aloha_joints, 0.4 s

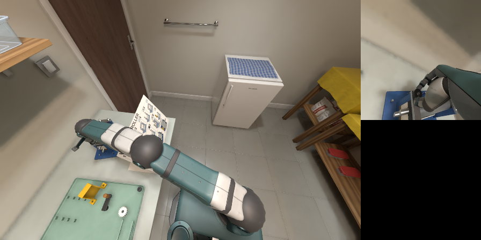R joints -77 64 47 32 5, 214 767 160, -5 2 -100, 29 96 0, 7, tips 10 31 123, 18 62 125, 7 44 64. Torso joints 660. Base. Camera 12 189 803, 59 13 -80, 21 -98 0
[-1.350, 1.118, 0.817, 0.559, 0.091, 0.07, 0.010, 0.031, 0.123, 0.018, 0.062, 0.125, 0.007, 0.044, 0.064, 0.660, 0.000, 0.000, 0.000]

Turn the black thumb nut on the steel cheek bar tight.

[-1.344, 1.113, 0.825, 0.559, 0.141, 0.00, 0.021, 0.049, 0.118, 0.018, 0.045, 0.119, 0.007, 0.045, 0.063, 0.660, 0.000, 0.000, 0.000]
